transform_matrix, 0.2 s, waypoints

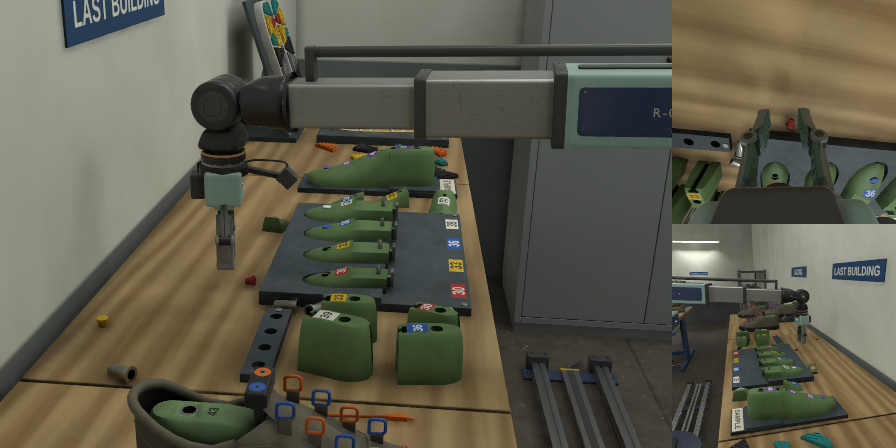R 808 -93 55, 0 -1 -100, 18 -98 1, 34. Camera 547 1041 517, 8 -94 -34, -100 -9 2
matrix: 0.984 0.176 0.003 0.808 0.176 -0.984 -0.009 -0.093 0.002 0.009 -1.000 0.055; gripper: 0.034

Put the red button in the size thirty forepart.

matrix: 0.984 0.176 0.002 0.789 0.176 -0.984 -0.007 -0.105 0.000 0.007 -1.000 0.065
